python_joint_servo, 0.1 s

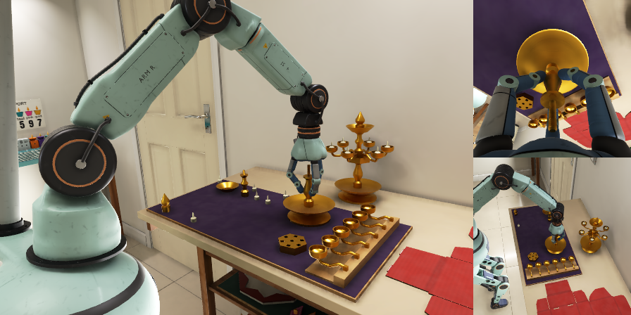R joints 22 32 90 5 49 48, 484 -206 96, -1 0 -100, 29 -96 0, 24, tips 0 -19 145, 19 8 146, -15 11 145. Torso joints 245. Base. Camera -299 -571 418, 76 60 -25, 60 -79 -6
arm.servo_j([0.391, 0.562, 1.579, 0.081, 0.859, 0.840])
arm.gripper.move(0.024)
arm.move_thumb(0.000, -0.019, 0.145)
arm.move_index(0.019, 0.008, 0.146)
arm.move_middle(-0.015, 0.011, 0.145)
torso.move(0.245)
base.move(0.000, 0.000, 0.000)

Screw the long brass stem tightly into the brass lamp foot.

arm.servo_j([0.391, 0.564, 1.575, 0.081, 0.860, 0.853])
arm.gripper.move(0.026)
arm.move_thumb(0.000, -0.021, 0.145)
arm.move_index(0.021, 0.010, 0.146)
arm.move_middle(-0.017, 0.012, 0.145)
